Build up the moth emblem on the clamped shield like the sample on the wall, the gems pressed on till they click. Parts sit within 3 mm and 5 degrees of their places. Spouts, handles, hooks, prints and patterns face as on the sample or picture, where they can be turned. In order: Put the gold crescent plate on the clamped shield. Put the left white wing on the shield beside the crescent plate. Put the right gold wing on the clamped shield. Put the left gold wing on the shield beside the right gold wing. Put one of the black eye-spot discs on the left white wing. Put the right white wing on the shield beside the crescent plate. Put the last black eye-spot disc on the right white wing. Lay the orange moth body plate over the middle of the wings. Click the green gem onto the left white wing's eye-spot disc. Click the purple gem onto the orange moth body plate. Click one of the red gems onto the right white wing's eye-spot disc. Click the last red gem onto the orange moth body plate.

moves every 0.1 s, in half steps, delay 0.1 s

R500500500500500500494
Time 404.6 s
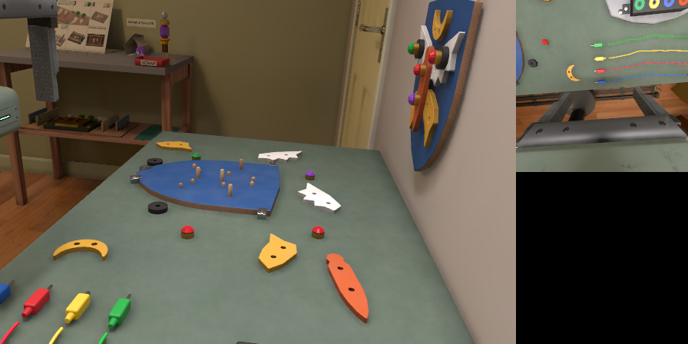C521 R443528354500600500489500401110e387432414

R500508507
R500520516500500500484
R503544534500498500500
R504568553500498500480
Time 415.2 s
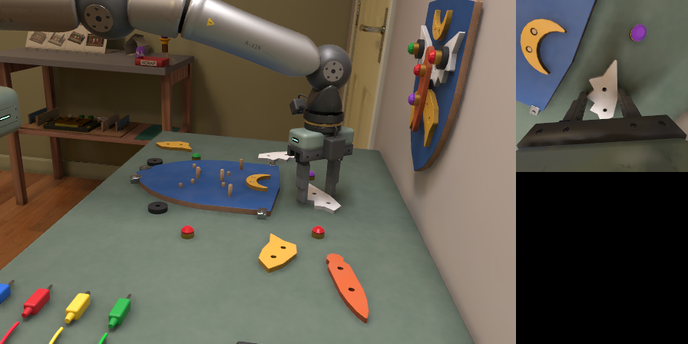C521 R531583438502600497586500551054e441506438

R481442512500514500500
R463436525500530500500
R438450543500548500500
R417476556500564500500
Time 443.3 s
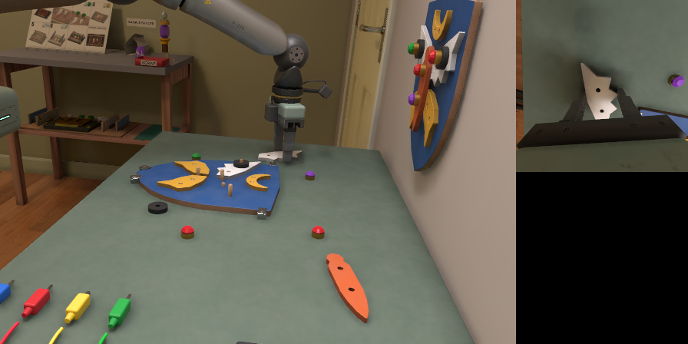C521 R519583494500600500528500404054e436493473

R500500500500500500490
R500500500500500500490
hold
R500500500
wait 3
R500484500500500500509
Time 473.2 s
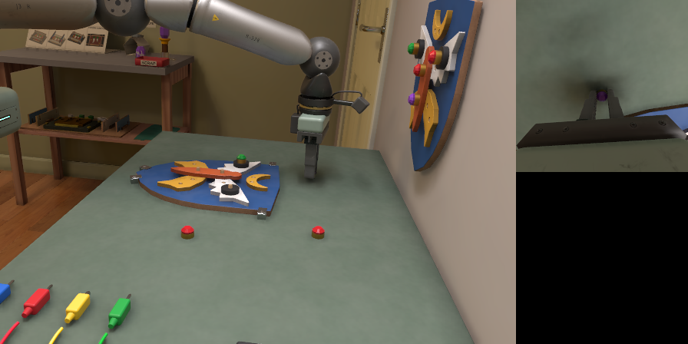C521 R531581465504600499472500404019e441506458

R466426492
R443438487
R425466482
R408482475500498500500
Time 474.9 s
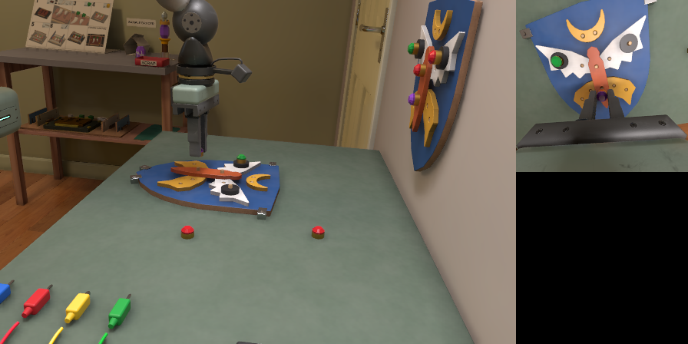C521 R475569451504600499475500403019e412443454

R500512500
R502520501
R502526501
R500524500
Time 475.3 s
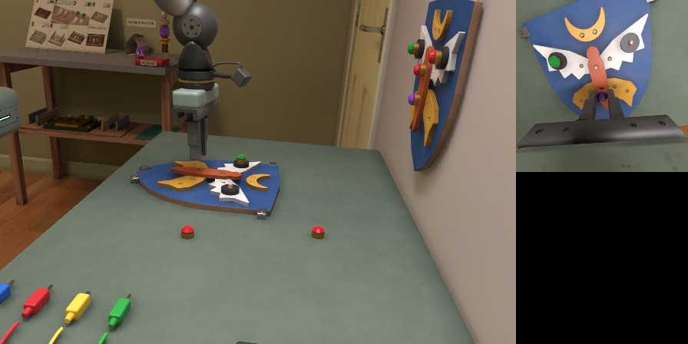C521 R476571452504600499475500403019e414445454

R500518500
R500512500
R500508500
R500506500
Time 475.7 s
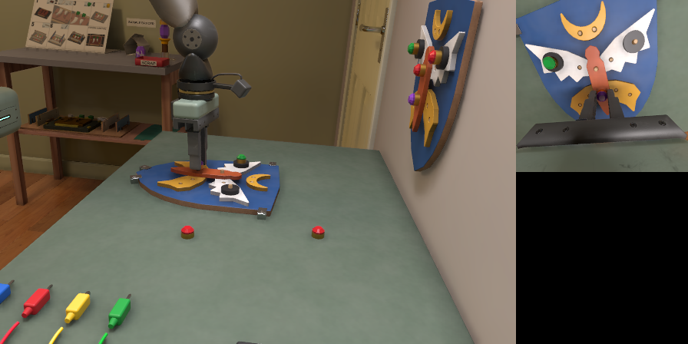C521 R476576452504600499475500403019e416447455

hold
hold
R500510500500500500490
R501520498
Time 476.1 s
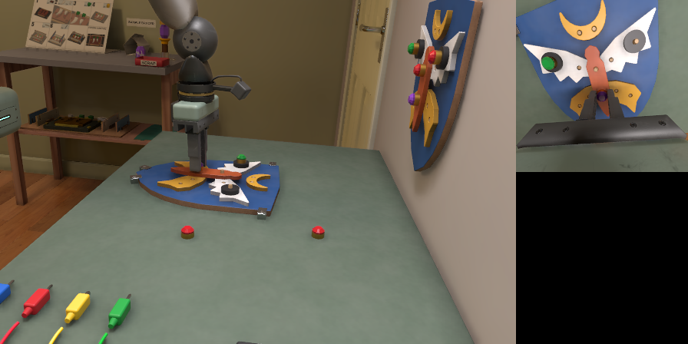C521 R476576452504600499475500403019e416447455

R500526500
R500530500
R500532500
hold
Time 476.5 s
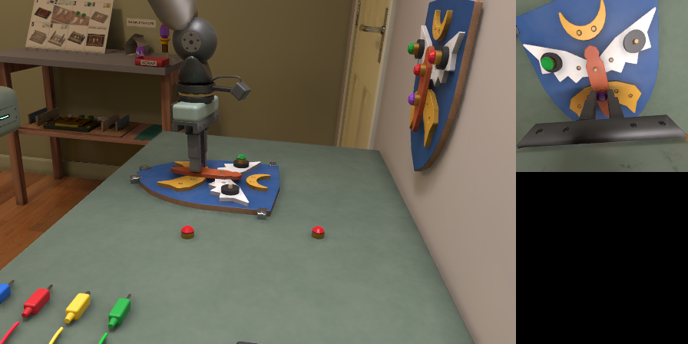C521 R476577452504600499475500403018e417448454

R500522500
R500510500
R500502500
R500496500
hold
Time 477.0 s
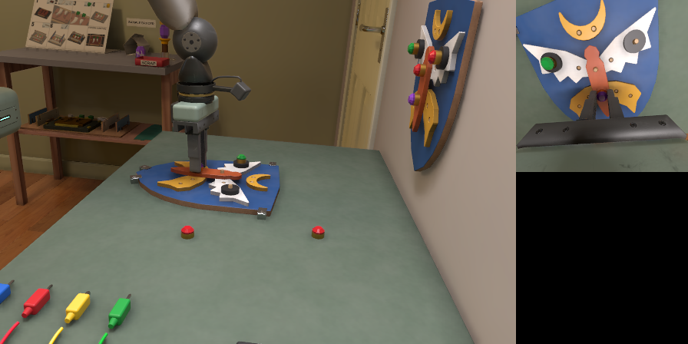C521 R476577452504600499475500403018e416448454

hold
R500496500500500500510
R500496500500500500509
hold
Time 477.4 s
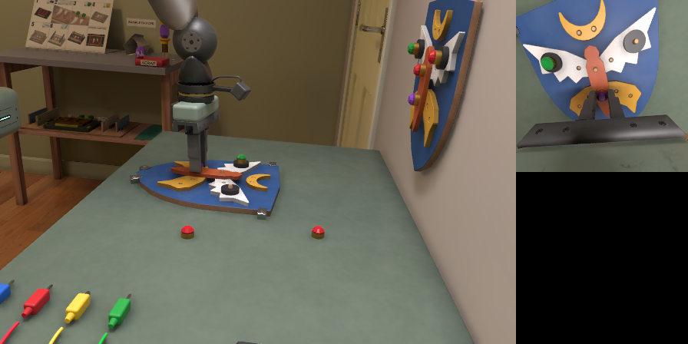C521 R476576452504600499475500403028e416447454

hold
R500490500
R500474500
R501470478
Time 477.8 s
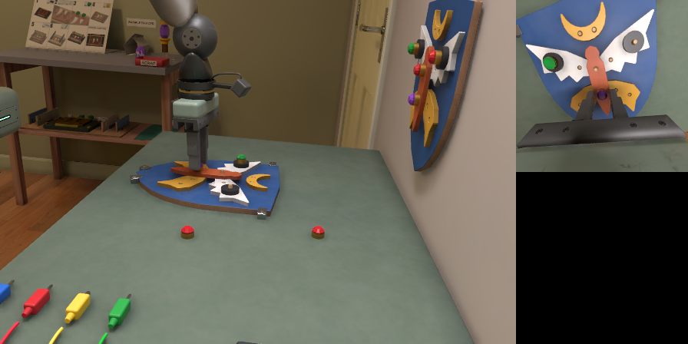C521 R476574452504600499475500403027e415447454

R501480438501502503500
R505490404501502503503e504500454
R505496383501502503500
R505500376501502503500
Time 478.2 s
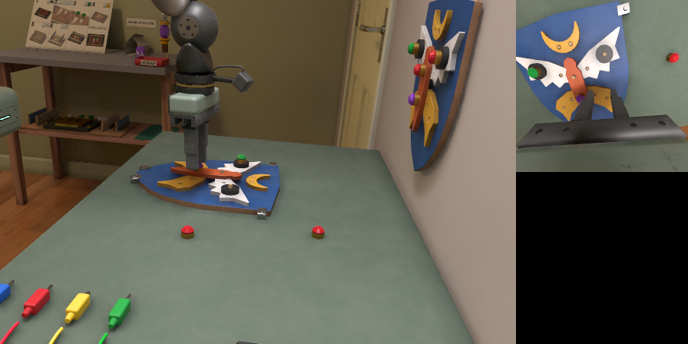C521 R476570436503600499474500403030e414445448

R506502374501502503500
R505506380501502503500
R503512386501502503500
R502522413
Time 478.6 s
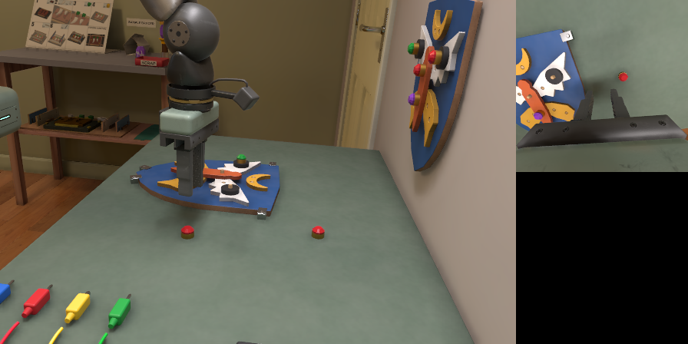C521 R477571409501600500472500404030e416448434

R502530453
R503526483500500500500
R500512496
R500502500
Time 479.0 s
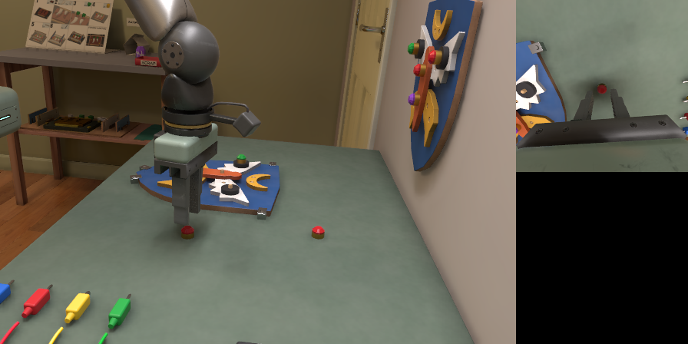C521 R478576400500600500472500404030e419454426

hold
hold
R500510500
R500520500
R502526501
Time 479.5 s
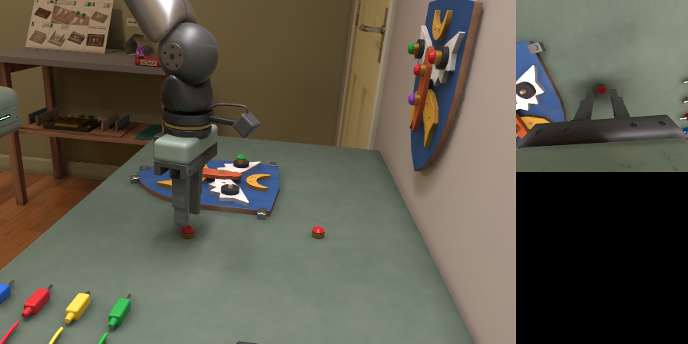C521 R478577400500600500472500404030e419454426

R502526501
R500522500
R500514500
R499508502
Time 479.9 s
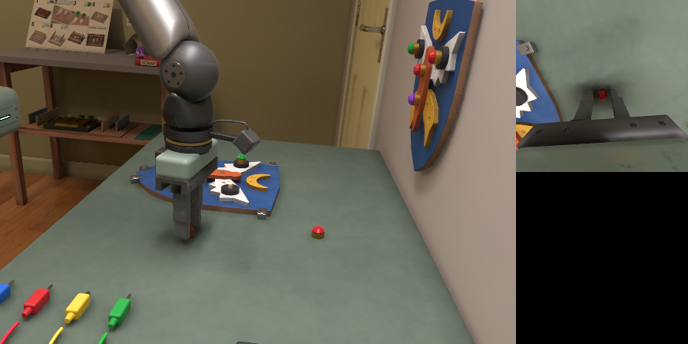C521 R478582400500600500472500404030e421457425

hold
R500500500
R500498500500500500470
hold
